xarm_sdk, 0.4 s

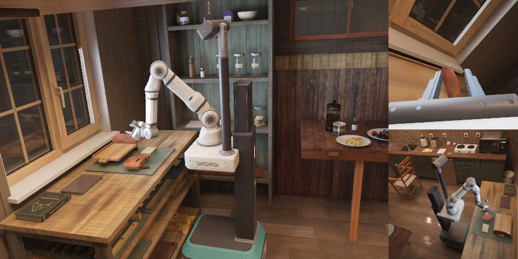R 579 44 219, 89 -44 -7, -28 -68 68, 42. Base. Camera -472 1819 839, 31 -90 -31, -95 -31 -7
arm.set_servo_cartesian([578.8, 44.2, 218.8, 96.1, -47.2, 59.3])
arm.set_gripper_position(323)
base.move(0.0, 0.0, 0.0)

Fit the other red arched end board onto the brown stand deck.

arm.set_servo_cartesian([571.9, 96.6, 221.2, 89.0, -37.8, 51.1])
